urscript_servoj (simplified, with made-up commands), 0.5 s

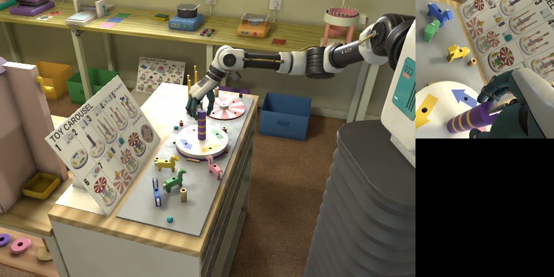R joints 8 55 84 71 -62 -29, 457 -514 950, 0 0 -100, 94 35 0, 37, tips 15 21 124, 24 72 125, 7 73 126, -10 40 66, -21 39 60. Torso joints 449. Base. Camera 560 622 1652, -9 -81 -58, -99 11 0
servoj([0.1428, 0.9567, 1.4719, 1.2363, -1.0741, -0.5027])
rq_move(158)
set_thumb([0.015, 0.021, 0.124])
set_index([0.024, 0.072, 0.125])
set_middle([0.007, 0.073, 0.126])
set_ring([-0.010, 0.040, 0.066])
set_little([-0.021, 0.039, 0.060])
set_torso([0.449])
set_base([0.000, 0.000, 0.0000])

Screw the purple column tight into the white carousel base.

servoj([0.6324, 0.7867, 0.9255, 1.2601, -1.6538, -1.4729])
rq_move(156)
set_index([0.024, 0.073, 0.125])
set_little([-0.021, 0.039, 0.059])
set_base([0.000, 0.000, -0.0005])
